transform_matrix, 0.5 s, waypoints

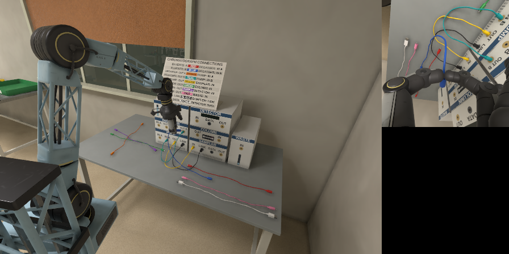R 610 -265 260, 15 -21 -97, 98 16 12, 0, tips 0 -15 158, 30 116 163, 0 8 160, -30 117 164. Base. Camera -340 -492 774, 88 13 -45, 16 -99 4
matrix: -0.129 0.980 0.150 0.610 0.965 0.159 -0.210 -0.265 -0.230 0.117 -0.966 0.260; gripper: 0.000; thumb: 0.000 -0.015 0.158; index: 0.030 0.116 0.163; middle: 0.000 0.008 0.160; ring: -0.030 0.117 0.164
base: 0.000 0.000 0.000

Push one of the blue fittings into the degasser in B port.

matrix: -0.697 0.676 0.241 0.640 0.688 0.725 -0.043 -0.231 -0.204 0.136 -0.970 0.234; thumb: 0.000 -0.011 0.156; middle: 0.000 0.003 0.157; ring: -0.030 0.117 0.163
